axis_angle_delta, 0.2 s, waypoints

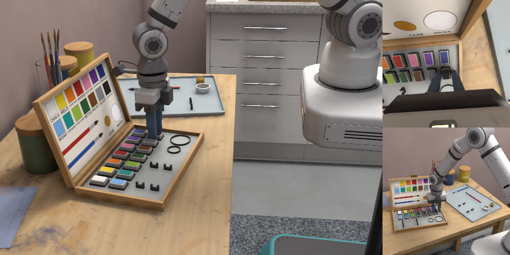R 524 227 33, 0 0 -100, -12 -99 0, 26. Base. Camera 256 1203 562, 16 -87 -46, -98 -18 -1

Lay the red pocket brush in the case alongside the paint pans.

position: 0.4 -1.6 2.4; rotation: 0.04 -0.06 1.00 0.5
base: 0.0 0.0 0.0
